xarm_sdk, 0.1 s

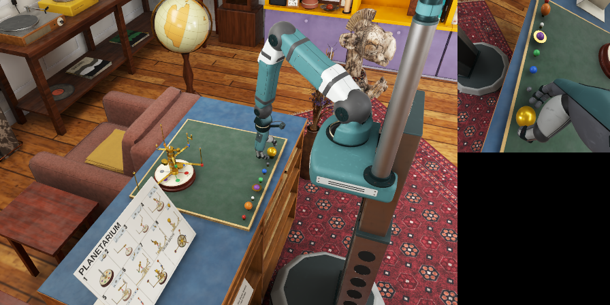R 384 -211 67, -30 -52 -80, 39 70 -60, 51, tips 15 14 124, 24 80 125, 6 79 125. Base. Camera 12 1090 1241, 30 -69 -66, -93 -37 -4
arm.set_servo_cartesian([383.6, -210.6, 67.0, -143.0, -0.2, 150.6])
arm.set_gripper_position(448)
arm.move_thumb(15.2, 14.0, 124.2)
arm.move_index(23.6, 79.6, 125.2)
arm.move_middle(6.5, 79.5, 125.3)
base.move(0.0, 0.0, 0.0)

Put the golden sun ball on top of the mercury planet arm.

arm.set_servo_cartesian([380.1, -217.6, 57.3, -143.0, -0.1, 149.6])
arm.set_gripper_position(438)
arm.move_thumb(15.3, 16.3, 124.2)
arm.move_index(23.5, 77.2, 125.2)
arm.move_middle(6.5, 77.0, 125.3)
